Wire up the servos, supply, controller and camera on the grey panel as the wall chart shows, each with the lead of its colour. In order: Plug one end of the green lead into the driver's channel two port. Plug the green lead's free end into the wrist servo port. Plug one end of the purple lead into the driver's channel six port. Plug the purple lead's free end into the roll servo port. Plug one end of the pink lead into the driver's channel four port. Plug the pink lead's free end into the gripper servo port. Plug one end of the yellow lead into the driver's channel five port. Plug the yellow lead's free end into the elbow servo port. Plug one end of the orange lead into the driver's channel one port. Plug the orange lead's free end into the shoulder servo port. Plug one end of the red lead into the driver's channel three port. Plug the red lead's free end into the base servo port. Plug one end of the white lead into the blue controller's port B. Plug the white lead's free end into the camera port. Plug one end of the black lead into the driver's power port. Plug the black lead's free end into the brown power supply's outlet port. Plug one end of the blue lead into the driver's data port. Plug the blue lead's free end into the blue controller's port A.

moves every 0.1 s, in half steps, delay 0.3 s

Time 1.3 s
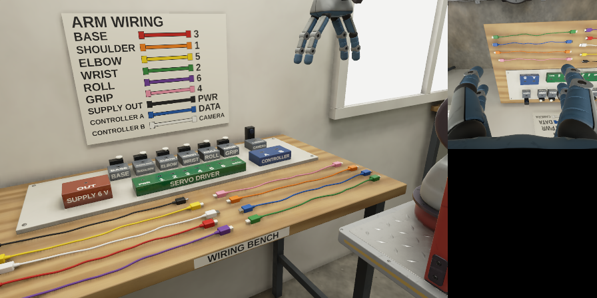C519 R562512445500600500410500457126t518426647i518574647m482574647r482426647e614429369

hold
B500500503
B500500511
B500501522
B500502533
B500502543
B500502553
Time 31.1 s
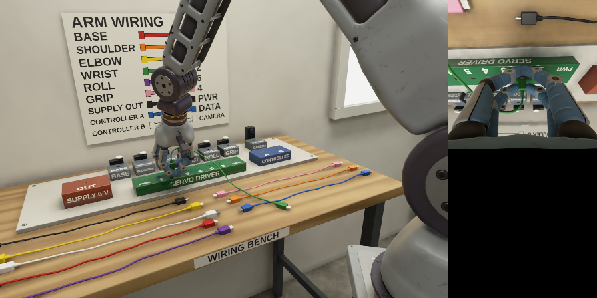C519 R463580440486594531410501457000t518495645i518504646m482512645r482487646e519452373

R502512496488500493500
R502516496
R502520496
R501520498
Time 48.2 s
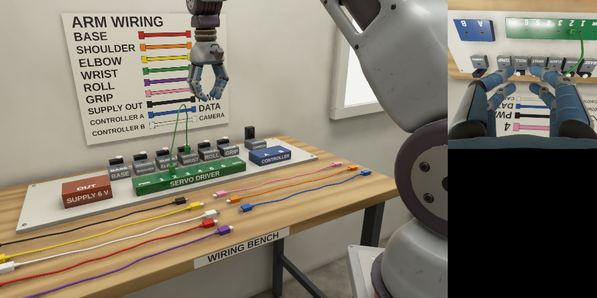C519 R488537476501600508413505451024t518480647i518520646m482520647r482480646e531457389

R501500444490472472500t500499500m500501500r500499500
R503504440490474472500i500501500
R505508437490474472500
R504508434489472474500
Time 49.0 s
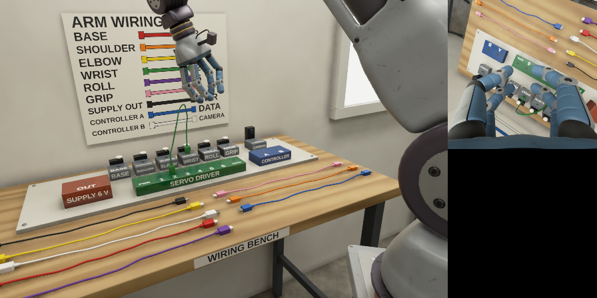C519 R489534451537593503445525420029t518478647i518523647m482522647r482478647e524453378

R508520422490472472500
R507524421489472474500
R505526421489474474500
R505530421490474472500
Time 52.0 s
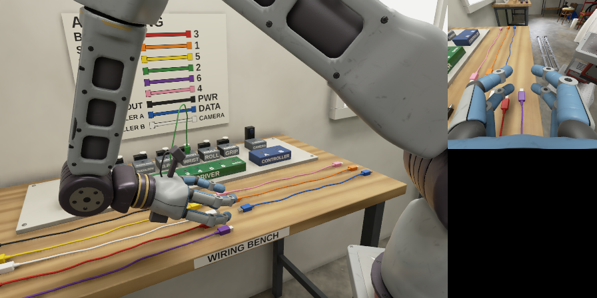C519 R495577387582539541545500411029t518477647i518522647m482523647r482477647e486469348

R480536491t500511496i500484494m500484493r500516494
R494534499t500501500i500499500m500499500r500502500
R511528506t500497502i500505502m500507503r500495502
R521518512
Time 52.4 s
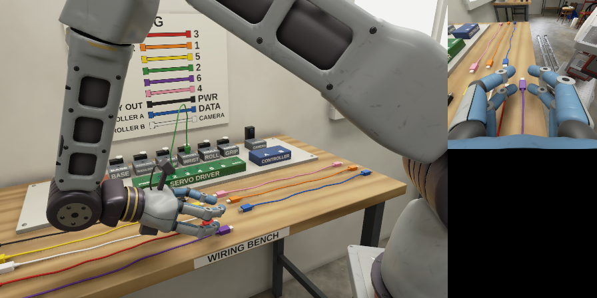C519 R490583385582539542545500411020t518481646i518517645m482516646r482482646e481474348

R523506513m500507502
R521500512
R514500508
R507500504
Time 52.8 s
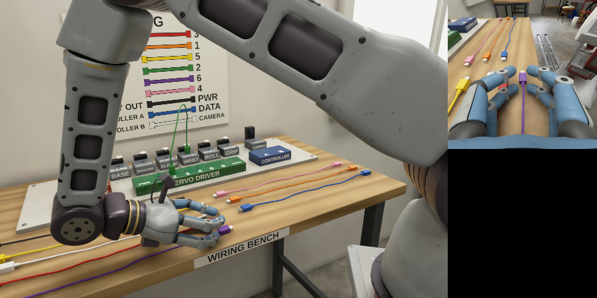C519 R491589386582539541545500411018t518482646i518516646m482517646r482483646e478479349

hold
hold
Rt500502500i500499500m500498500r500501500
Rt500505500i500496500m500495500r500504500
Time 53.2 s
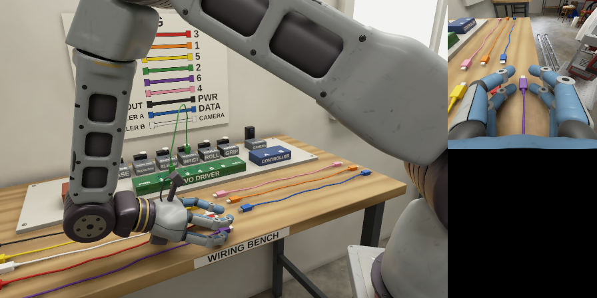C519 R494589388582539542545500411021t518481647i518518646m482519647r482481646e479478350

Rt500505500
Rt500505500i500496500m500495500r500504500
Rt500505500i500496500m500495500r500504500
Rt500505500i500496500m500499500r500500501
Rt500505500i500496500r500499500
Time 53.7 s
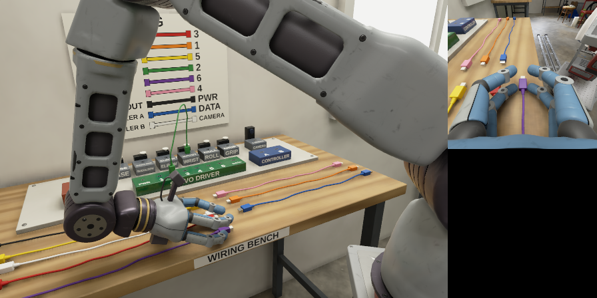C519 R494589388582539541545500411015t518485647i518516646m482516647r482484646e480478350

Rt500505500i500495500m500500499r500500499
Rt500505500i500495500
Ri500495500
Ri500495500
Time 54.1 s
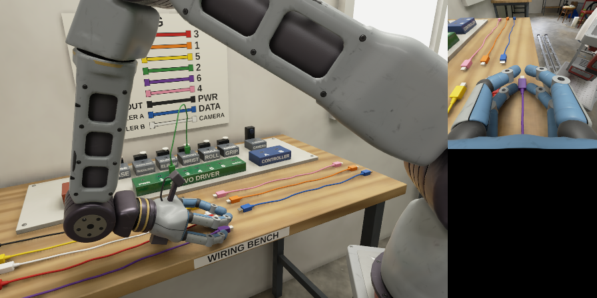C519 R494589388582539541545500411005t518491647i518512646m482515647r482484647e480478350

Rt500507496i500490495m500489496r500511496
Rt500518489i500476485m500474487r500525488
Rt500527482i500464473m500462476r500538477
Rt500528481i500462471m500460473r500540474
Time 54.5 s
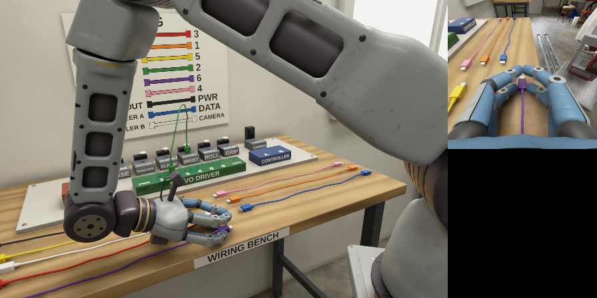C519 R494589388582539541545500411000t518494647i518508647m482515647r482484646e480478350

R502498501t500527481
R507488504502502505500
R517474507503508511500
R528462515505512516500
R539460521507516520500
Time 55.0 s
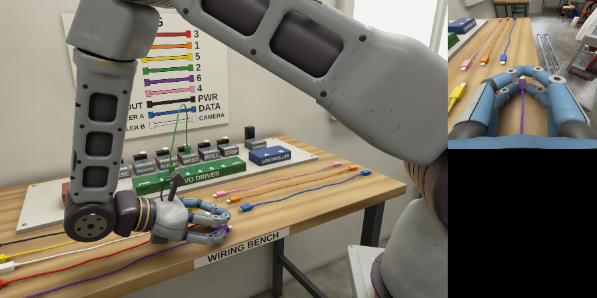C519 R494589388582539541545500411000t518497645i518506646m482512645r482487645e480477350

R552460531510520524500
R562464536510522528500
R568468542509524530500
R570474543509524530500
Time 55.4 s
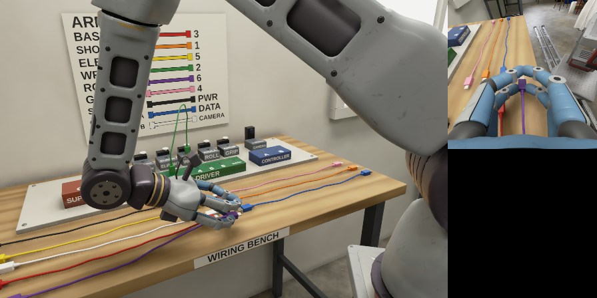C519 R501582391580548536536509407000t518497645i518506646m482512645r482487645e488468353

R572478544511524529500
R573480542511524529500
R573484545510524531500
R573488545510524531500
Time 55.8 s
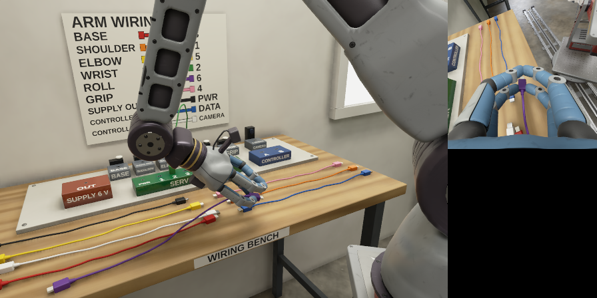C519 R515576399574562526516521404000t518497645i518506646m482512645r482487645e505454359

R572488547510524531500
R569490545510524528500
R566490546510524528500
R560492544511524529500
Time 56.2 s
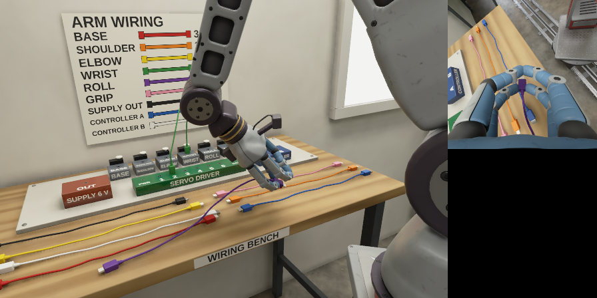C519 R530573409562576519494530405000t518497645i518506646m482512645r482487645e524445363

R554490543510524531500
R546492541510524531500
R536492543511522529500
R525494541511522529500
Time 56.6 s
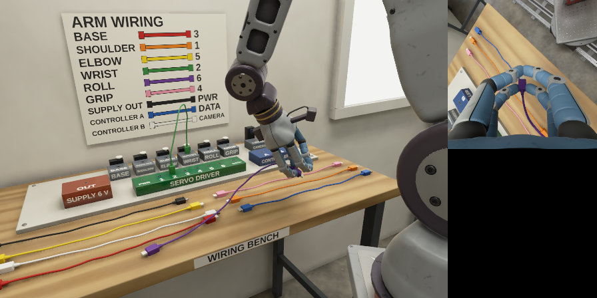C519 R543572418548586515470532410000t518497645i518506646m482512645r482487645e540439364

R513494539510524531500
R500494537510524531500
R479496534510524531500
R458498531511524529500
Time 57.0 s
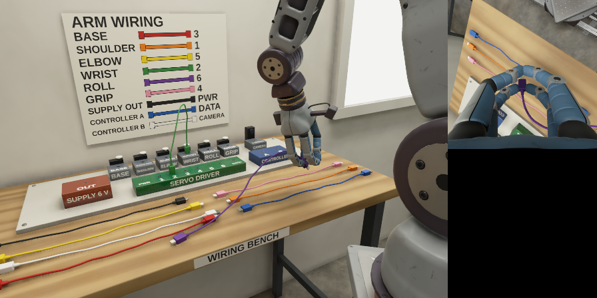C519 R549571426531594515449530419000t518497645i518506646m482512645r482487645e550437363

R432498529511524529500
R412500527510524531500
R400502529509522530500
R394502531509522530500
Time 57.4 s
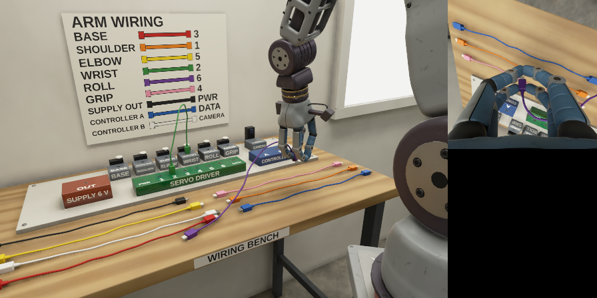C519 R543570434513597519430523432000t518497645i518506646m482512645r482487645e554436363

R393506533510520528500
R396508536509518525500
R399514543505514521500
R410516544505512516500
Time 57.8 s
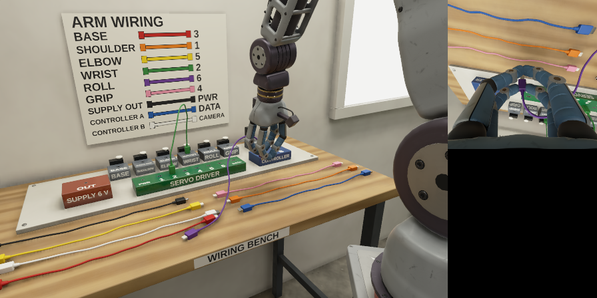C519 R522570440497597525416511446000t518497645i518506646m482512645r482487645e549438366

R429520543503508511500
R448520540502504508500
R468520533502502505500
R481514522
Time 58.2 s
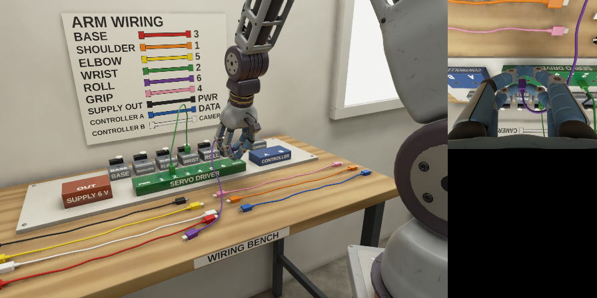C519 R502573449487595530410502456000t518497645i518506646m482512645r482487645e541443372

R492508511
hold
hold
hold
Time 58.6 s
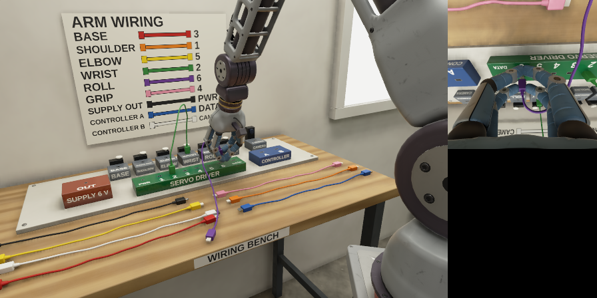C519 R496577455485594530410499457000t518497645i518506646m482512645r482487645e536448379

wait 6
R500502500
R501504498
R501508498
R502510501
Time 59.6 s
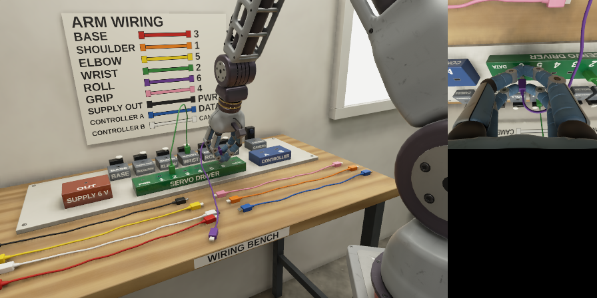C519 R496577455485594530410499457000t518497645i518506646m482512645r482487645e536448379

R502512501
R500512500
R498512499
R500510500496502498500
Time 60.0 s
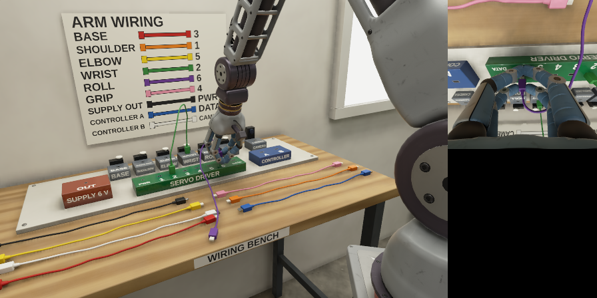C519 R496578455485594530410499457000t518497645i518506646m482512645r482487645e536448380

R501508498489502494500
R501510498484500491500
R501512498482498492500
R501514498483500493500
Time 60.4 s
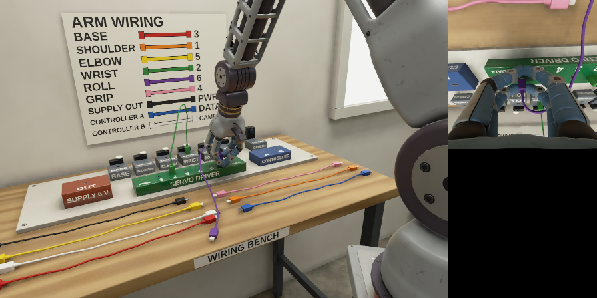C519 R496580455486595529409499458000t518497645i518506646m482512645r482487645e535449381

R501514498
R502516496
R502520496
R502524496
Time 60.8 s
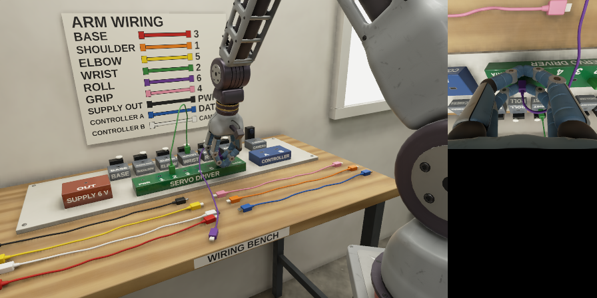C519 R496581455490598520409499458000t518497645i518506646m482512645r482487645e534452384

R502528496r500538476
R502528496m500461475
R500500500500500500500
R501500498498500499500
